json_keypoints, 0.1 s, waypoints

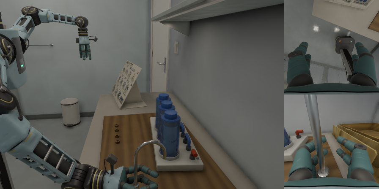R 448 -625 71, 84 -54 -1, -54 -84 0, 25, tips 19 -21 131, 19 21 131, -19 21 131, -19 -18 131. L 448 317 326, 0 0 -100, 0 -100 0, 112, tips 19 66 131, 19 -66 131, -19 -66 131, -19 66 131. Base. Camera 249 -969 470, 41 85 -32, 90 -44 0
{"right": {"points": [346.3, -560.2, 72.2, 459.6, -605.6, 71.1, 435.4, -643.7, 71.2], "thumb": [18.5, -20.8, 131.0], "index": [18.6, 20.6, 130.9], "middle": [-18.6, 20.8, 131.3], "ring": [-18.6, -18.4, 130.9]}, "left": {"points": [447.9, 316.9, 445.9, 447.7, 251.2, 325.8, 447.6, 382.9, 326.0], "thumb": [18.6, 66.1, 131.0], "index": [18.6, -66.1, 131.0], "middle": [-18.6, -66.1, 131.0], "ring": [-18.6, 66.1, 131.0]}, "base": [0.0, 0.0, 0.000]}

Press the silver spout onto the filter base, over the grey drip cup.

{"right": {"points": [296.1, -525.7, 88.0, 411.3, -566.2, 87.5, 388.6, -605.5, 87.9], "thumb": [18.5, -20.4, 131.0], "index": [18.6, 20.0, 130.7], "middle": [-18.6, 20.7, 131.2], "ring": [-18.6, -20.4, 130.9]}, "left": {"points": [447.4, 319.3, 445.3, 447.6, 253.4, 325.3, 447.4, 385.1, 325.3]}, "base": [-0.1, 0.3, 0.002]}
